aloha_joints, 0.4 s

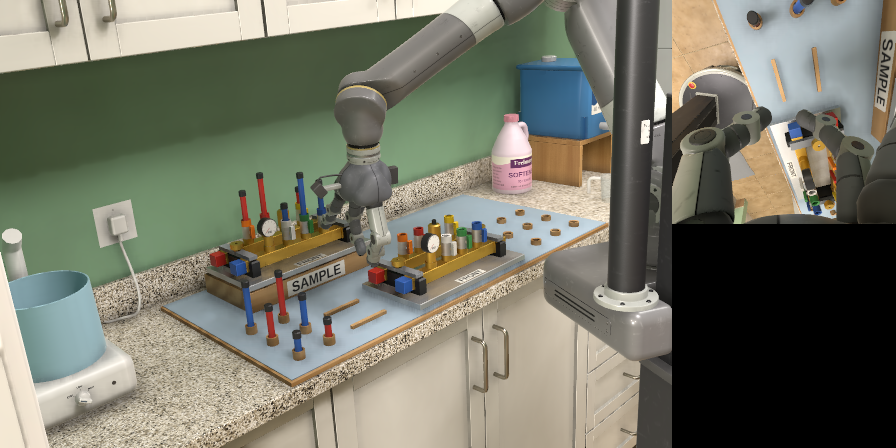R joints -27 20 43 108 -40 66 55, 306 442 1040, 9 1 -100, 99 13 10, 28, tips 0 -27 175, 30 125 157, 0 25 178, -30 124 157. Torso joints 751. Camera -887 789 1502, 92 -23 -31, -27 -96 -9
[-0.470, 0.346, 0.754, 1.889, -0.698, 1.149, 0.957, 0.18, 0.000, -0.027, 0.175, 0.030, 0.125, 0.157, 0.000, 0.025, 0.178, -0.030, 0.124, 0.157, 0.751]

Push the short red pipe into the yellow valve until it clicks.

[-0.711, 0.531, 0.680, 1.691, -0.785, 1.237, 1.250, 0.19, 0.000, -0.027, 0.175, 0.030, 0.125, 0.157, 0.000, 0.025, 0.178, -0.030, 0.124, 0.157, 0.751]
